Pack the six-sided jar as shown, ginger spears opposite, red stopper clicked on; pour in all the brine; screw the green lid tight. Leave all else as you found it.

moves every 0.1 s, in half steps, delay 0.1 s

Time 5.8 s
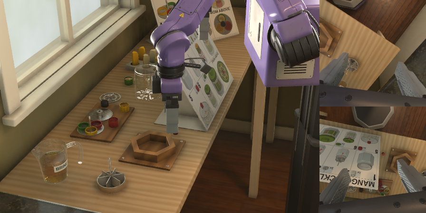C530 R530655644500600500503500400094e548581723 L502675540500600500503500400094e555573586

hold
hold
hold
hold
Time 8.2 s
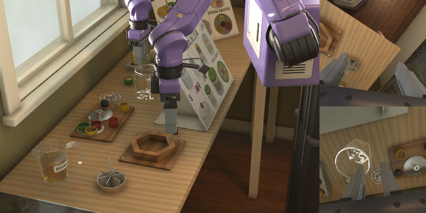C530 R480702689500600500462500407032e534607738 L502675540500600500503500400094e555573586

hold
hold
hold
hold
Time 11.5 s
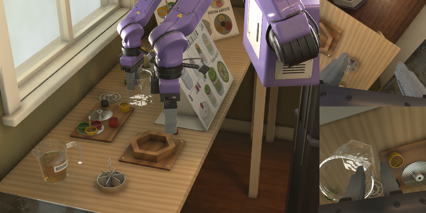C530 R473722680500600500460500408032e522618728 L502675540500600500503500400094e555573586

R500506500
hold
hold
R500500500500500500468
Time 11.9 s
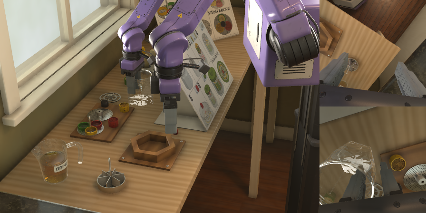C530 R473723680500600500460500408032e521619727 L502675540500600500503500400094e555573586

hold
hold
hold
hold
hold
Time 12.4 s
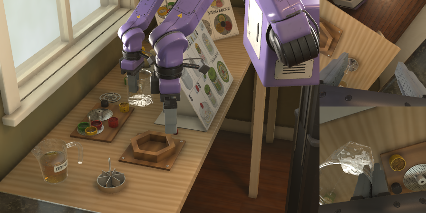C530 R473723680500600500460500408008e521619728 L502675540500600500503500400094e555573586

R500480500e503484496
R495460496500502500500
R480432483500506500500
R465418467500514500500
R457412439500526500500
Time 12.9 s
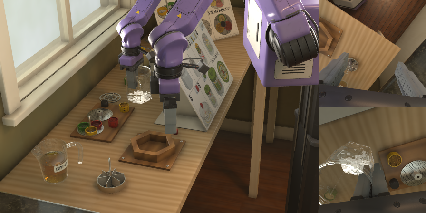C530 R471716679500600499457499410008e522615727 L502675540500600500503500400094e555573586

R462420414501538502500
R478436388501548502500
R492452373501552502500
R505468362500554500500
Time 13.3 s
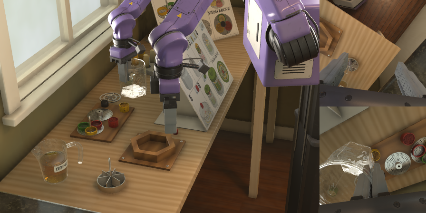C530 R466705664499600500437499422008e519611716 L502675540500600500503500400094e555573586

R512482358500554500500
R519492359500554500500e479502398
R524498359500554500500e484504396
R531498360498554501500e488506396
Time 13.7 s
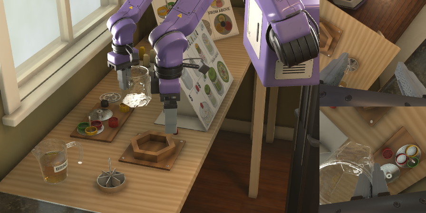C530 R468703641499600500417500444008e515611701 L502675540500600500503500400094e555573586

R535502360498554501500e493510395
R536508362498554501500
R536516366500550500500
R534530374500540500500
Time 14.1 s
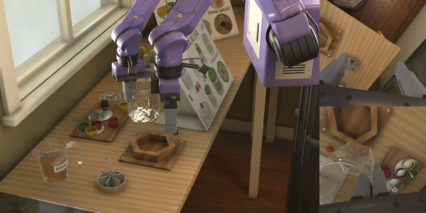C530 R474704620499600500404499471008e514614684 L502675540500600500503500400094e555573586

R529540388500530500500
R524542411
R518538434
R512526462
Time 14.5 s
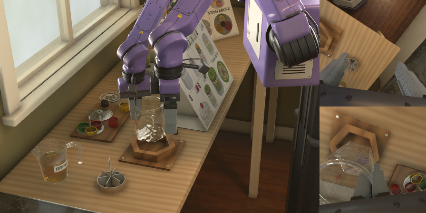C530 R478711604499600500401499484008e516621671 L502675540500600500503500400094e555573586

hold
R503504496500500500500
hold
hold
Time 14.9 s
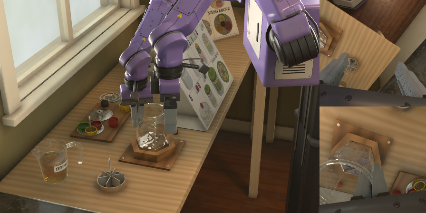C530 R478713602498600500401498484008e516623669 L502675540500600500503500400094e555573586

hold
R501498502499502498500
R501502506501508497500
R501504511500510496500
R500508509501510497500
R501510506
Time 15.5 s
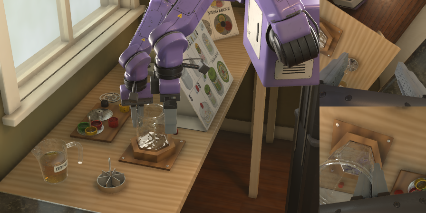C530 R478714603500600500401500488008e516624669 L502675540500600500503500400094e555573586

R501512502
R503512501
R500512500
R500512500
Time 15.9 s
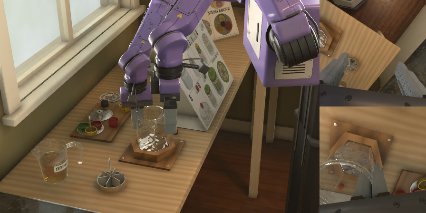C530 R478716603500600500401500489008e515625669 L502675540500600500503500400094e555573586

R500514500
R503514501
R501514502
R501512502
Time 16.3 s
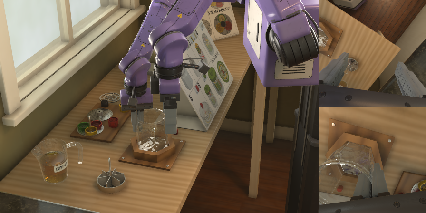C530 R478719603500600500401500489008e515627669 L502675540500600500503500400094e555573586

R501512502
R503514501
R503514501
hold
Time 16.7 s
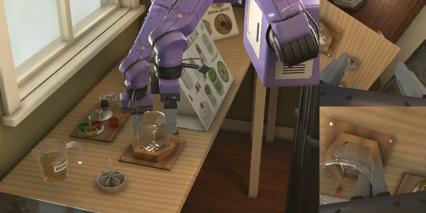C530 R478721603500600500401500489008e515628668 L502675540500600500503500400094e555573586

R500502500
R500500500
hold
hold
R500502500500500500518
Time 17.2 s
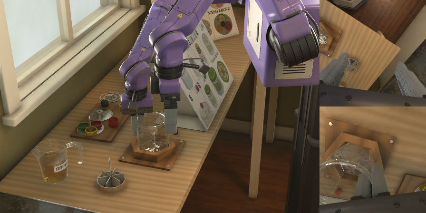C530 R478722603500600500401500489008e515629668 L502675540500600500503500400094e555573586

hold
hold
hold
L491506505500500500460
L477520512500500500460e486504482
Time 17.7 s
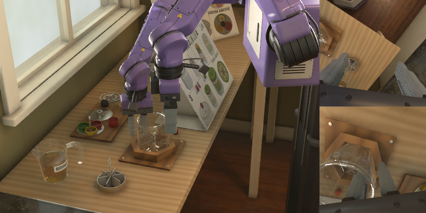C530 R478722603500600500401500489026e515629668 L502675540500600500503500400094e555573586

R500488500 L450540526500502500460e466514477
R500470500 L424560540500504500500
R500440500 L402578551500506500500e424542476
R499410503 L391588559501508502500e416556476
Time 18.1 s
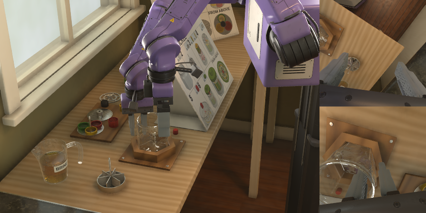C530 R479719603499600500401499489026e515626669 L494681544501600500502500400094e547577583

R497398515500502500540 L384592563501508502460
R496404536500506500540e505428540 L382594564502508504483
R491426570500516500540e502432564 L386592562501508502500
R488452608501528497536e500440590 L391588559
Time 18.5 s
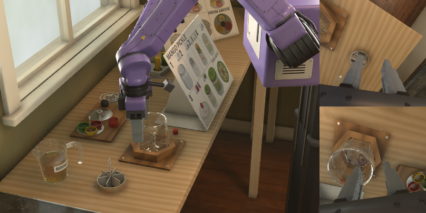C530 R478705606499600500400499491066e516616675 L476695553501600500497500400038e533588580

R484476642501544497500e500450613 L406576553499506503500
R484490660501558497500e506456623 L423560542
R487496669499568498500e514460626 L448540530
R489494670500574500500 L473522517
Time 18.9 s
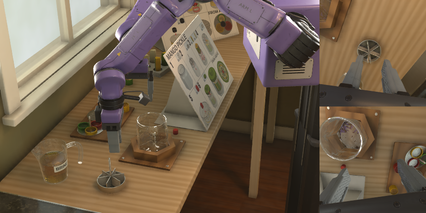C530 R475700626499600500401499514094e516608693 L462707561501600500494500400038e524601581

R494494670500578500500
R497496671502578499500 L498502501
R498498673501578497500
R500500674501578497500
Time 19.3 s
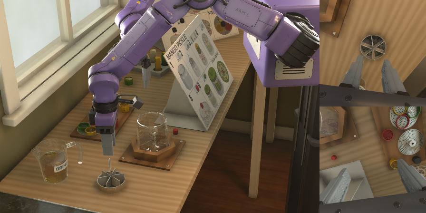C530 R474699653499600500415499552094e521603712 L460709562500600500494500400038e523603581

R500502674502578499500
R502502673502576499500e557490597
R504502672502576499500e560492588
R504502672500576500500
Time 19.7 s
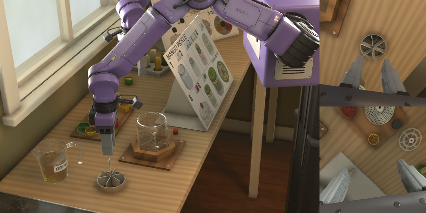C530 R473699680499600500443500582094e530602728 L459709562500600500494500400038e523603581

R504502672500578500500
R502502673500578500500
R502502673502576499500
R502502673502576499500
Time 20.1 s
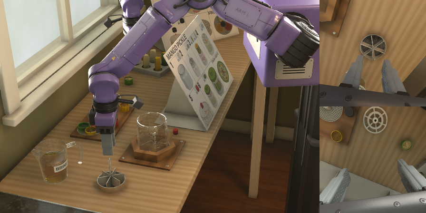C530 R473699706499600499481501598094e540603741 L460709562500600500494500400038e523603581

R504500672502576499500e550516548
R503500674502576499500e545518542
R503500674502574499500e536520535
R503500674502568499500e527524531
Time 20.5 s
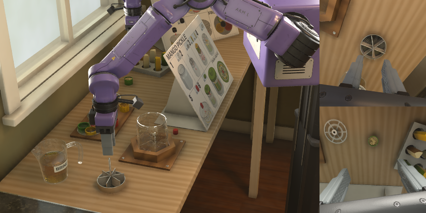C530 R473699732499600499521501598094e547606749 L460709562500600500494500400038e523603581

R503502670502556499500
R503500665502542499500
R502502648502528499500
R504500624
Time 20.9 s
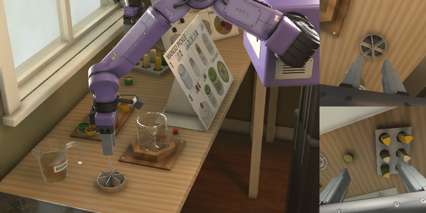C530 R473699758500600499549501587094e550611753 L460709562500600500494500400038e523603581

R503500589502508499500
R503500553
hold
hold
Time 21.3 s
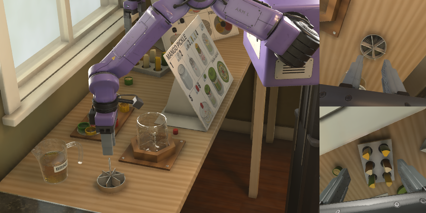C530 R473699772500600500553500585094e549613753 L459709562500600500494500400038e523603582

hold
hold
L496516497
L495532496
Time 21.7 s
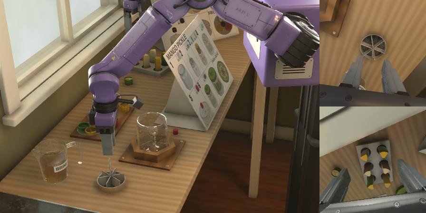C530 R473699773500600500553500585094e549613753 L459709562500600500494500400038e523603581

L495552496
L495560496
L499558498
L500548500
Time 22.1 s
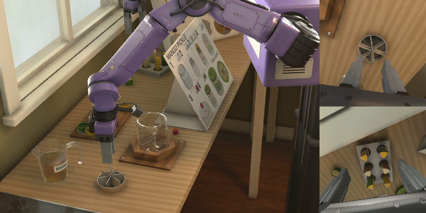C530 R473699772500600500553500585094e549613753 L459718561500600500494500400038e520608580

L503532501
L500516500
hold
hold
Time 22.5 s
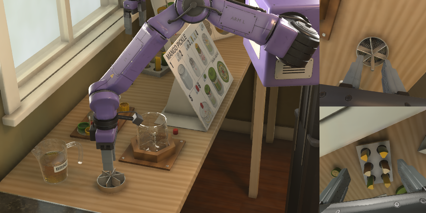C530 R473699773500600500553500585094e549613753 L459722561500600500494500400038e519611580

L500500500
hold
L500500500500500500462
hold
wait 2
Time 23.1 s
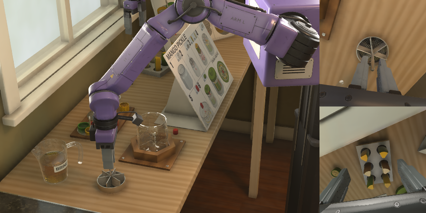C530 R473699773500600500553500585094e549613753 L459722561500600500494500400005e519611580

hold
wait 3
L503480501
L505458504500498500500
L517424516500492500500
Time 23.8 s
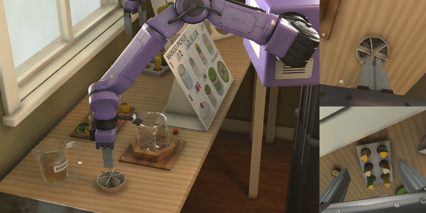C530 R473699772500600500553500585094e549613753 L459721561500600500494500400005e520609580

L535400529500486500500e548414518
L554384547500476500500e565394516
L567378560500470500500e579386509
L577382570502466499500e590388503
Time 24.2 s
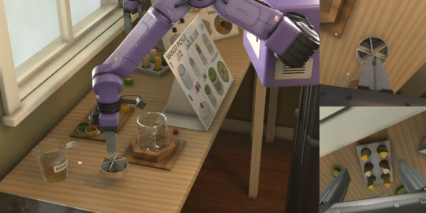C530 R473699772500600500553500585094e549613753 L464706566499600500502500400005e528595583

L583388576501464497500e597396499
L592406585501464497500e597410499
L595426592501462497500e594424498
L596458597501466497500e579442500
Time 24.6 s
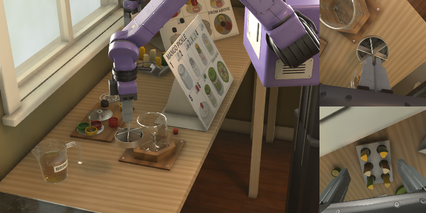C530 R473699772500600500553500585094e549613753 L476689578499600500521500402005e544579583

L590486595501470497500e560462503
L576508580e537478501
L557516563500490500500e521488498
L536512538
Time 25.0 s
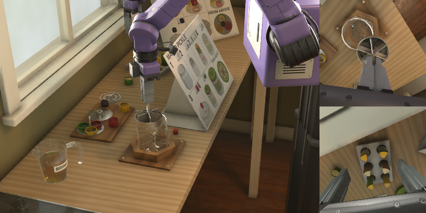C530 R473699773500600500553500585094e549613753 L490686593500600500536500407005e551574584

hold
L508502507502498499500
hold
L500500500
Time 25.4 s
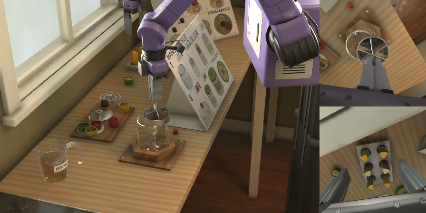C530 R473699772500600500553500585094e549613753 L493688596500600500537500407005e552574583

hold
L494500510
L485502528501502502500
L478506541e479512504
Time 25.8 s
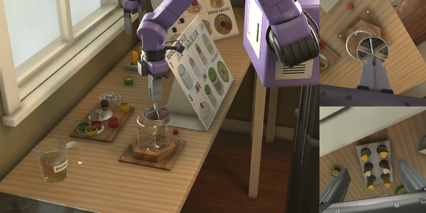C530 R473699772500600500553500585094e549613753 L493688597500600500537500407005e551574584

L477512543e473514500
L482518534501500502500e475516500
L490524519e478514505
L497530508
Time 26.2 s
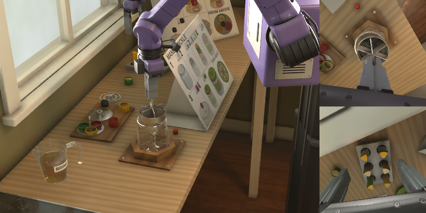C530 R473699773500600500553500585094e549613753 L489690603499600500537501407005e547577585

L501532502
L502542499
L500556500
L500574500
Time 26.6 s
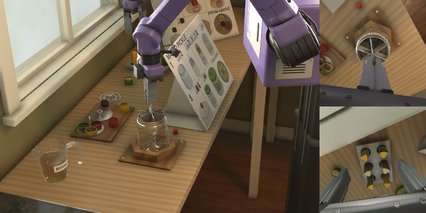C530 R473699773500600500553500585094e549613753 L489695603499600501537501407005e544579586

L500590500
L500594500
L499586498
L500572500
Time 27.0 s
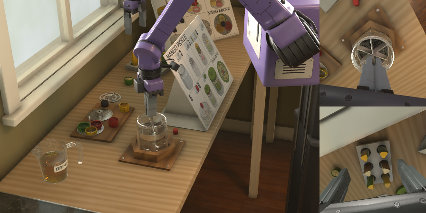C530 R473699773500600500553500585094e549613753 L489709603499600501537501407005e536587588

L500556500
L500538500
hold
L502508499
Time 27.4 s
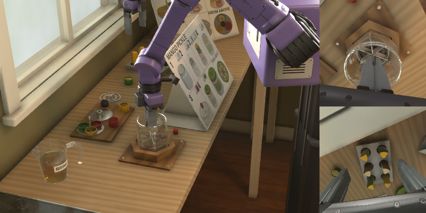C530 R473699773500600500553500585094e549613753 L489718603499600501537501407005e532592590

L502502499
hold
hold
R506508490500498500460 L500502500500500500519
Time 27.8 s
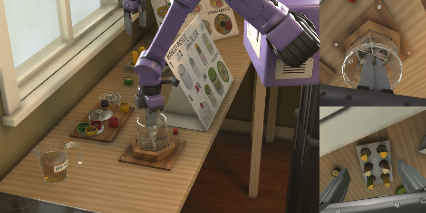C530 R473699773500600500553500585094e549613753 L489718603499600500537501407005e532592590

R513520477502492499460 L500498500
R528536458504476498460 L500482500
R537550442507462496487 L500460500
R543556435509454495500 L503434496500502500500
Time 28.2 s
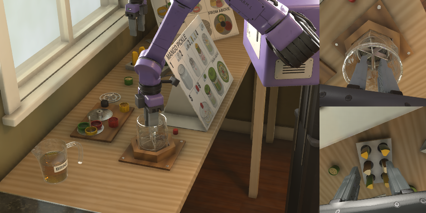C530 R476704768501600502545498589048e551613754 L489716604499600500537501407024e533591590

R541554436510454497500 L503420489501510502522
R536546448508464498500 L508424469499534503500
R526534459504476500500 L513440446498562505500
R517522476 L518460423497592508500
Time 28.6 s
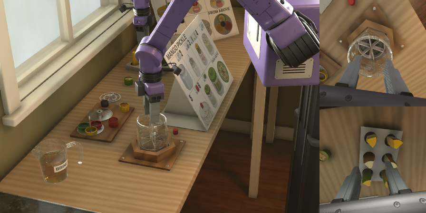C530 R482712759501600507525493597048e553613755 L490705600497600500524501403046e540583584

L521474406499614512500
L524484395502628512500
R501500497 L528490389504634512500
L530494385506634511500
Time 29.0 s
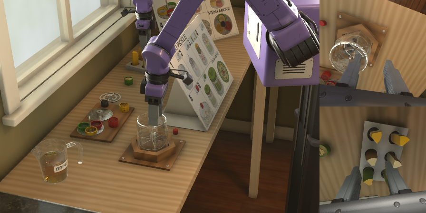C530 R483713757501600507523493597048e554613756 L493701584492600505460501408046e543578563

L532498384506634512500
L534498383510634511500
L536500382509632509500
L537500381510622506500e593596319
